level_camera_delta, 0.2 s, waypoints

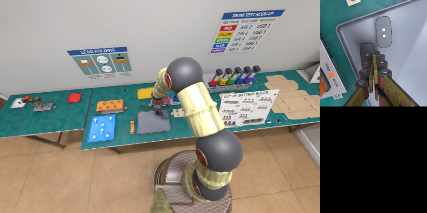R -13 898 461, 0 100 1, -15 1 -99, 0. Base. Camera 930, 0 86 51, 100 0 0

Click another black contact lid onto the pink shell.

R500503500499500500501 B500500500
